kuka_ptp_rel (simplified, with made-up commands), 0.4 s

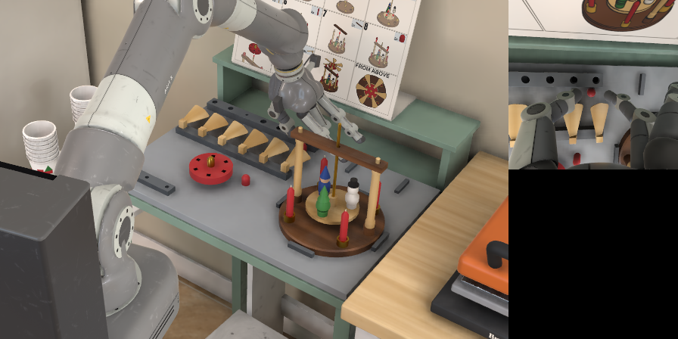R joints -6 62 -17 65 -2 47 86, 820 -79 69, 23 -14 -96, -29 -95 7, 39, tips 0 -33 175, 30 125 157, 0 30 178, -30 123 158. Torso joints 791. Camera -658 -502 1095, 76 28 -59, 35 -94 2

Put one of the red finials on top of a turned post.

PTP_REL {A1 0.01, A2 1.08, A3 0.15, A4 -0.02, A5 0.50, A6 -1.22, A7 0.44}
GRIP(31.0)
SET_thumb({thumb_x 0.0, thumb_y 3.7, thumb_z 0.0})
SET_middle({middle_x 0.0, middle_y -5.4, middle_z -0.2})
